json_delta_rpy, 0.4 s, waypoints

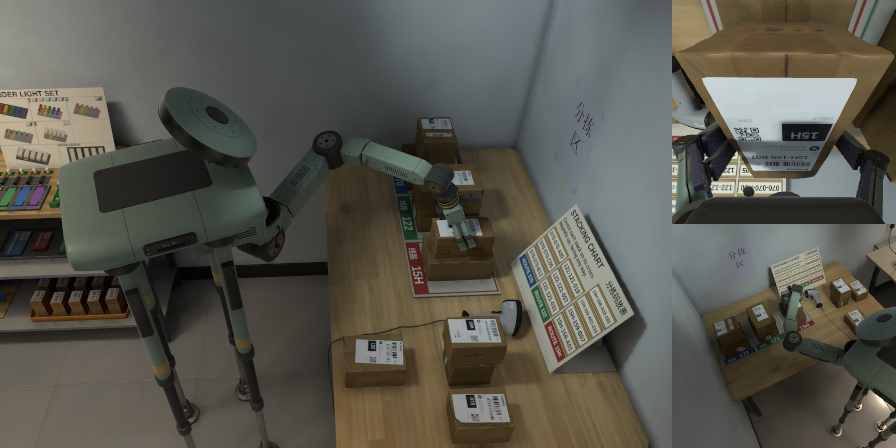R 841 -133 163, 40 -14 -91, 34 94 0, 111. Base. Camera -15 -1185 1438, 27 67 -69, 93 -38 -1

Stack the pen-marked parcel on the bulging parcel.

{"arm": {"position": {"x": -6.5, "y": -14.4, "z": 55.8}, "rotation": {"roll": -0.1, "pitch": -0.2, "yaw": 0.0}, "grip": 0.99}, "base": {"forward": -0.1, "left": -0.1, "turn_left": 0.0}}
